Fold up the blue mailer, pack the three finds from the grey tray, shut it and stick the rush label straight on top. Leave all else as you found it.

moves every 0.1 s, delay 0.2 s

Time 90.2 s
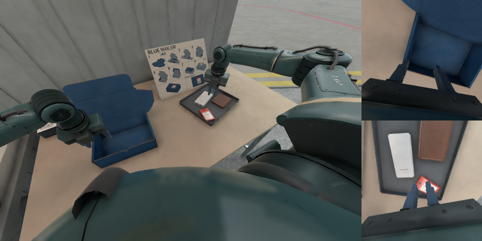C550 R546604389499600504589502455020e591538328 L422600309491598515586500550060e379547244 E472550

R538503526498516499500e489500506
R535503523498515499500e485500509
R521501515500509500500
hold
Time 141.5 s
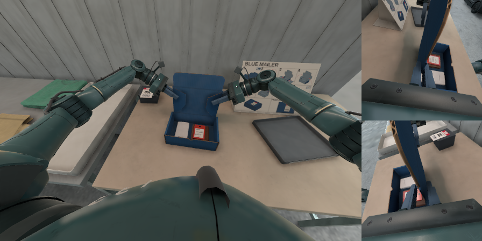C547 R540587366418556514518501598033e604555284 L496588373581556484481499402005e417559315 E511547

R533482487508501493500e527485478 L498502489513500497500e476504487
R513464495503501489500e513473494 L497503488514500497500
R494454500500501486500e501464507 L497504488514500497500
R485453502499501485500e494460512 L497504488514500497500
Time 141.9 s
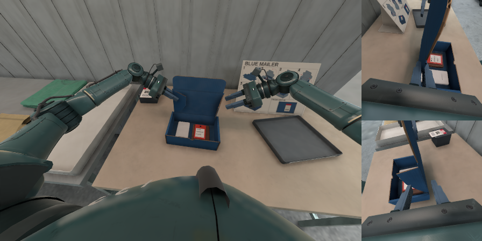C547 R554582360423561521518489598046e614549276 L496588369583555494482516403005e407561309 E511547

R476464501499502485500e488466516 L497504490512500497500
R462482500498502485500e480474519 L498504492509500498500
R452496500497502486500e472479524 L498503494507500498500
R449501500498502487500e467480525 L498503495506501498500
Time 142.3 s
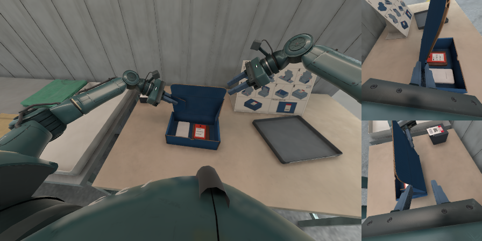C547 R548565361437574522518486597046e612536281 L495589364585553504483534407005e401563304 E511547

R449502499498501487500 L499503495506501499500
R449502498498501487500 L499503495506500499500
R452503496498502488500 L498503496505500499500
R458504493499502490500 L498503496505500498500
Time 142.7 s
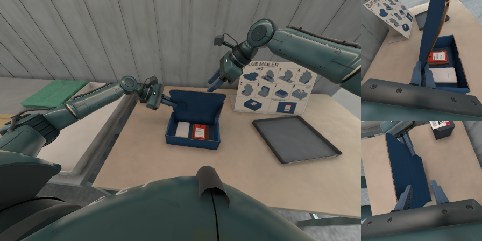C547 R526564360454587520517486598046e597528291 L495590362586551509484544411005e397564301 E511547

R469507488501501493500e477489507 L498503496505500499500
R483512480502500496500 L499503497504500499500
R494515476504500499500 L499503496505500499500
R497517475506500500500 L499504495507500498500
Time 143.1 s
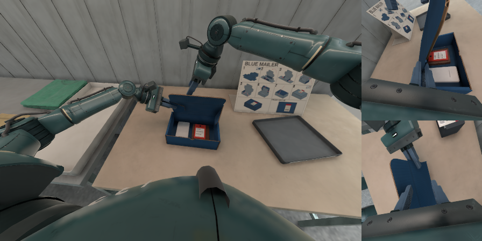C547 R507567356469593521517484597046e583522297 L494591360587548514485552416005e395565298 E511547

R496520475506500499500 L499504496508500498500
R496524477506500498500 L499504496508499498500
R497528480506499498500 L499503497508498497500
R498530484506499499500 L498503497509498496500
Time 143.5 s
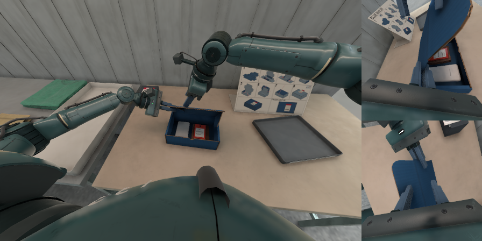C547 R506574346471591530518474595045e588522295 L494594356587545518484562423005e392567294 E511547

R499532490506499499500e501509501 L498503497509499496500
R500534495508500498500 L499504496509499496500
R501534500509500498500 L499505495510499496500
R502534504508500498500 L499506493511500496500
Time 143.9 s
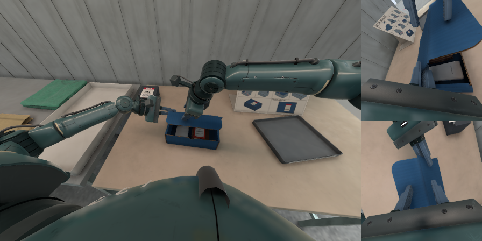C547 R504584341472588538517465592046e589525295 L493597354588540525486572432005e390569290 E511547

R502532506508500498500 L499507493512500496500
R502529505509500497500 L499508492512501496500
R502524502510500498500 L500511492513501496500
R501522499510500498500 L500512491515501496500
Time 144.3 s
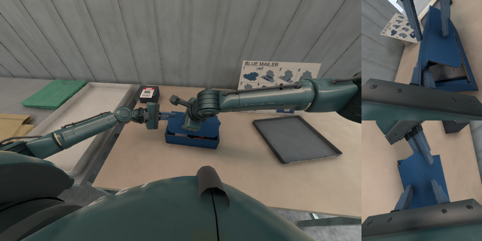C547 R505597341474583549516454587046e589531296 L492600352589531533490584447005e389575283 E511547

R501517498507501498500 L500510493511501497500e508523480
R501509500503501499500 L500504495504502498500e504510491
L501501497e502503498
Le501501499
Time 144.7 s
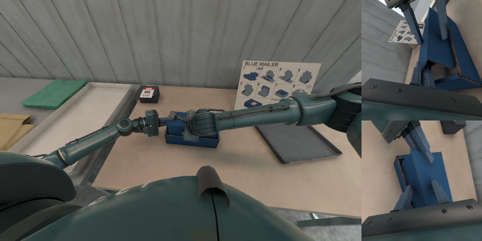C547 R504604340476576560514442580047e587538297 L492605350590520538493594466005e392585274 E511547

L501500498499501499500
hold
hold
R503502499498498500505 L503500498499499499510
R504501496497496500500 L504500499499497499509
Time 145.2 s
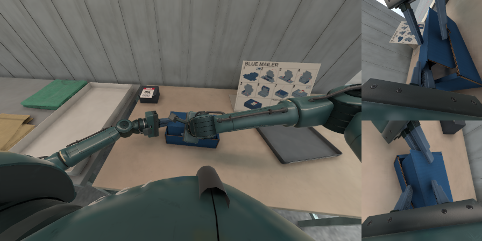C547 R504605340476576560514441580047e587539297 L492605350590520538494594467005e392585274 E511547

R505499494497496500500 L505499500499496499500
R504499492497496500500e507492497 L504499501500496499504
R502499494497497500500
L499500500
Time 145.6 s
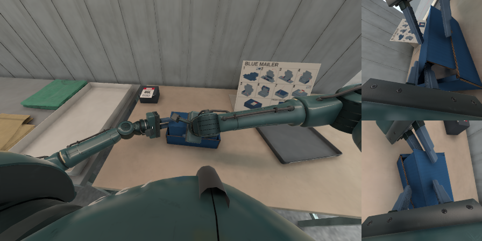C547 R506605338473578556510444582052e590538296 L493605349589519542496594466014e391585274 E511547

L489499497
R500501500 L478496494e485493488
L471493491e481490483
R500501500498500500500 L467492492499500500500e482489478
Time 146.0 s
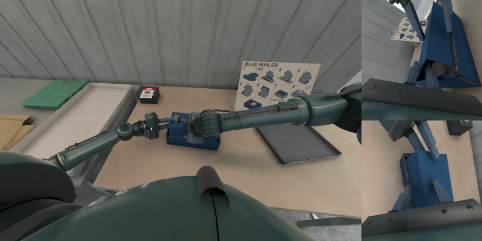C547 R506605337472579554509446583052e591536295 L490606348588519543497594466018e391585272 E511547

R500501499493500501500 L463489494497500501500e482484480
R500502498488500501500 L462485497495500501500e483483482
R500504497485500501500 L470487500495500500500e488486488
R500505497483500502500 L481492500497500500500
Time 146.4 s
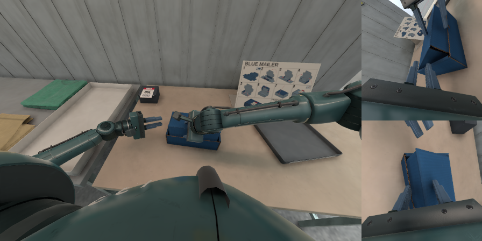C547 R506605337471582549509451587052e591535295 L475600345588521543496593463018e383579264 E511547

R500509497482500502500 L491496500
R500512497482501502500
R500513497485500502500
R500512498489500501500
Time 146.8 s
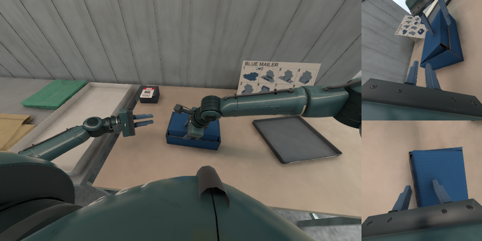C547 R506607335469591527510475596052e590533296 L468597345588523542496591460018e379574260 E511547

R500513498492500501500
R500512498493500501500
R500507499
hold
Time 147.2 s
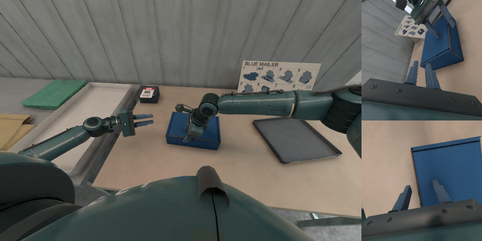C547 R506613335467593512510491599052e588538296 L468597345588523542496591460018e379574260 E511547

hold
R502493499499500499478e501491500
R505482499 L501499502499500500507
R506476500 L504490509499499501500
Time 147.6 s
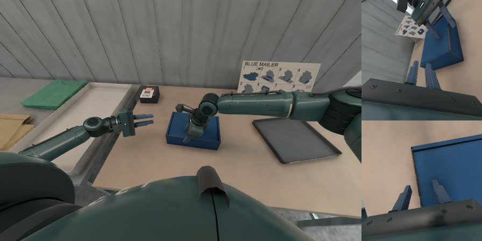C547 R506613335467594511510492599050e588539296 L468597345588523542496592460018e379574260 E511547

R505480499 L509481518500497502500
R503489500 L514473526500496502500
R501496500 L515471531499495503500
L509475535498492505500e505480534
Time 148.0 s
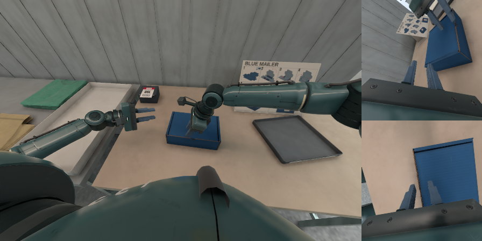C547 R508604334467594510510493599030e590534295 L471591351586524544495591459025e378571265 E511547

L501481538497488507500e506482529
L490493537497484509500e506487521
L480504535496481510500
L474511535496479511500
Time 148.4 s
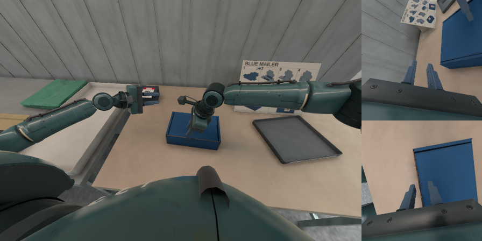C547 R508604334467594510510493599030e591534295 L472582368574535557493589455025e381562281 E511547

L468515537496477513500
L464517539495474514500
L462518539495473515500
L463517537495474515500
